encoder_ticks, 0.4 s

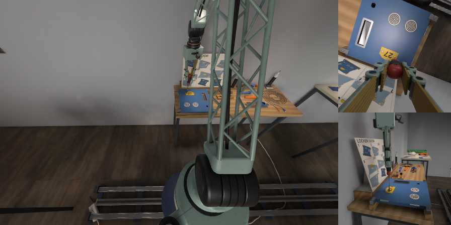R joints 28 36 101 -1 44 166, 702 -368 231, -2 -1 -100, 24 97 -1, 31. Torso joints 149. Base. Camera 47 174 774, 56 -30 -77, -47 -88 0
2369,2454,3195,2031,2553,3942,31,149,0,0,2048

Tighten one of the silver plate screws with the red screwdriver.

2370,2448,3195,2030,2554,3747,22,149,0,0,2048
